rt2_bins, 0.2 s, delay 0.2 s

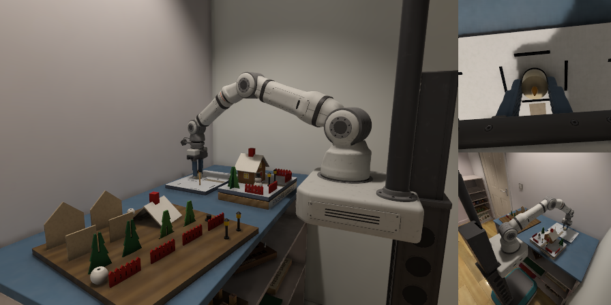R 738 -185 47, 0 0 -100, -4 -100 0, 34. Base. Camera -17 958 387, 45 -88 -17, -89 -45 0

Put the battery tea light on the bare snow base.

0 128 128 122 128 128 128 186 128 128 128
